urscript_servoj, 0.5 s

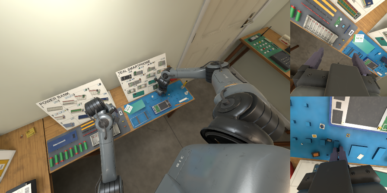R joints 18 60 -52 80 -54 -23 -83, 347 -462 14, 0 0 -100, 11 99 0, 8. L joints 24 -8 -41 89 25 -114 18, 462 -30 241, 0 0 -100, 0 -100 0, 94. Torso joints 594. Base. Head -52 66. Camera 197 -47 902, 25 -32 -91, -79 -62 0
servoj([0.3103, 1.0490, -0.9051, 1.3890, -0.9428, -0.3962, -1.4551]) # right
rq_move(233) # right
servoj([0.4158, -0.1352, -0.7160, 1.5611, 0.4286, -1.9979, 0.3153]) # left
rq_move(0) # left
set_torso([0.594])
set_base([0.000, 0.000, 0.0000])
set_head([-0.9056, 1.1524])

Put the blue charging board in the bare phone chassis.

servoj([0.2756, 1.1764, -0.9283, 1.5910, -0.9392, -0.3928, -1.5849]) # right
rq_move(236) # right
set_base([0.000, 0.000, -0.0001])
